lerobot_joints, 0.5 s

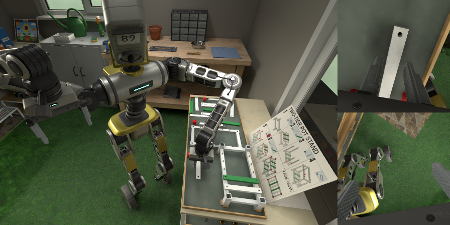R joints 20 128 16 117 -39 102 -149, 247 -319 474, 0 0 -100, 0 -100 0, 110. L joints 87 31 -119 103 80 -62 -150, 399 123 54, 0 0 -100, -70 -71 0, 31. Torso joints 441. Base. Camera 709 -291 844, -61 45 -66, 60 80 -1
{"right_j1.pos": 20.4, "right_j2.pos": 128.2, "right_j3.pos": 15.5, "right_j4.pos": 117.3, "right_j5.pos": -39.0, "right_j6.pos": 101.9, "right_j7.pos": -148.7, "right_grip.pos": 100, "left_j1.pos": 87.3, "left_j2.pos": 30.8, "left_j3.pos": -118.6, "left_j4.pos": 102.6, "left_j5.pos": 80.2, "left_j6.pos": -61.6, "left_j7.pos": -149.7, "left_grip.pos": 28, "t1.pos": 440.8, "forward.pos": 0.0, "left.pos": 0.0, "turn_left.pos": 0.0}

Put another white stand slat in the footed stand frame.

{"right_j1.pos": 20.4, "right_j2.pos": 128.2, "right_j3.pos": 15.5, "right_j4.pos": 117.3, "right_j5.pos": -39.1, "right_j6.pos": 101.9, "right_j7.pos": -148.7, "right_grip.pos": 100, "left_j1.pos": 83.4, "left_j2.pos": 29.3, "left_j3.pos": -119.6, "left_j4.pos": 99.0, "left_j5.pos": 77.4, "left_j6.pos": -58.9, "left_j7.pos": -149.7, "left_grip.pos": 28, "t1.pos": 440.8, "forward.pos": -0.1, "left.pos": 0.0, "turn_left.pos": 0.0}
